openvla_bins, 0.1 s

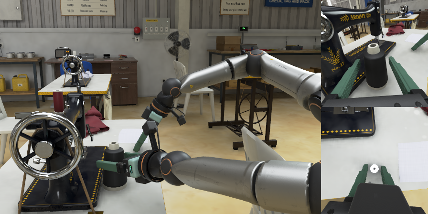R -76 131 1049, -50 83 24, 8 -23 97, 32. L -115 134 788, -65 6 76, 74 -14 65, 70. Camera 383, 0 -97 -23

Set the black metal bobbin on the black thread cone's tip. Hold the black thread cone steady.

128 128 128 128 128 128 61 128 128 128 128 128 128 150
